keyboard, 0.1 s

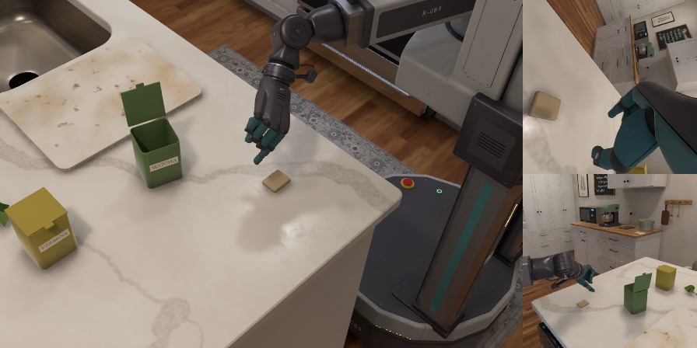R 5 886 857, -53 82 -22, 24 -10 -96, 28, tips 15 15 122, 15 80 123, 6 36 87, -8 32 79, -18 32 71. Camera 991, 2 75 66, 100 -2 0

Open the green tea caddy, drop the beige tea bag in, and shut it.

> d9 f11 i1 q6 j1 x1
